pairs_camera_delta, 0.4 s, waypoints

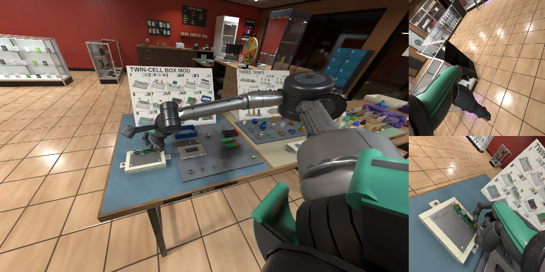R -187 49 528, -13 78 61, -60 -55 58, 1, tips 9 35 105, 28 57 108, 7 45 72, -9 41 65, -21 40 59. L -550 45 29, -9 81 59, 95 25 -20, 96, tips 15 12 123, 21 -106 124, 4 -106 125, -13 -107 122, -28 -104 102. Base. Head -40 30. Camera 400, 9 -81 -59

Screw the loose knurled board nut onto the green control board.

R: position x=-1 y=+1 z=-2 rotation rx=+0.0 ry=-0.1 rz=-0.1 thumb thumb_x=+5 thumb_y=+7 thumb_z=-1 index index_x=-4 index_y=-8 index_z=-2 middle middle_x=+0 middle_y=+0 middle_z=-1 ring ring_x=+0 ring_y=+0 ring_z=+0 little little_x=+1 little_y=+0 little_z=-1 | L: position x=+0 y=+0 z=+0 | base forward=+0 left=+0 turn_left=+0.0
